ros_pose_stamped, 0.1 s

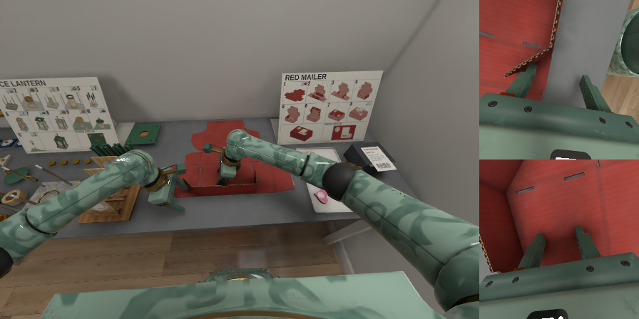R 488 59 18, 0 38 -93, 100 0 0, 51. L 396 185 38, -1 -32 -95, -100 -1 1, 74. Base. Head -3 53. Camera 155 -4 572, 60 -3 -80, -5 -100 0
right_pose: {position: {x: 0.4876, y: 0.0586, z: 0.0176}, orientation: {x: -0.694, y: -0.693, z: -0.137, w: 0.136}}
right_gripper: {position: 0.0511}
left_pose: {position: {x: 0.3958, y: 0.1853, z: 0.0380}, orientation: {x: 0.700, y: -0.695, z: 0.113, w: 0.119}}
left_gripper: {position: 0.0740}
base: {forward: 0.0000, left: 0.0000, turn_left: 0.000}
head: {pan: -0.052, tilt: 0.930}

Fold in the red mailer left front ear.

right_pose: {position: {x: 0.4869, y: 0.0587, z: 0.0091}, orientation: {x: -0.695, y: -0.693, z: -0.136, w: 0.136}}
left_pose: {position: {x: 0.4054, y: 0.1588, z: 0.0345}, orientation: {x: 0.694, y: -0.690, z: 0.144, w: 0.147}}
left_gripper: {position: 0.0791}
